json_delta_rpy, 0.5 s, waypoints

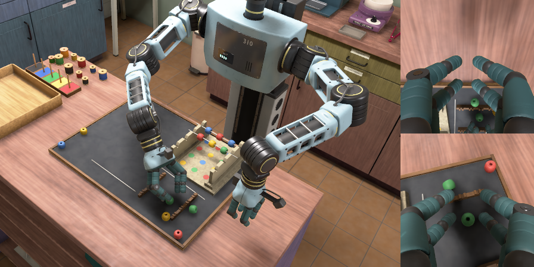R 602 129 65, 18 68 -71, 97 -26 0, 32, tips 19 -24 131, 19 24 131, -19 24 132, -19 -24 132. L 559 336 100, 0 0 -100, 100 0 0, 12, tips 19 14 131, 19 -14 131, -19 -14 132, -19 14 131. Base. Camera 1174 576 949, -62 -41 -67, -61 79 8

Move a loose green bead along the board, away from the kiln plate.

{"right": {"position": {"x": 1.5, "y": -0.2, "z": -26.4}, "rotation": {"roll": -0.1, "pitch": 0.1, "yaw": 0.0}, "index": {"index_x": 0.0, "index_y": 0.1, "index_z": -0.1}, "middle": {"middle_x": 0.0, "middle_y": 0.1, "middle_z": -0.1}, "ring": {"ring_x": 0.0, "ring_y": -0.1, "ring_z": -0.1}}, "left": {"position": {"x": 0.0, "y": -0.1, "z": 0.0}, "thumb": {"thumb_x": 0.0, "thumb_y": 0.4, "thumb_z": -0.7}, "index": {"index_x": 0.0, "index_y": -0.5, "index_z": -0.7}, "middle": {"middle_x": 0.0, "middle_y": -0.6, "middle_z": -0.5}, "ring": {"ring_x": 0.0, "ring_y": 0.6, "ring_z": -0.5}}}
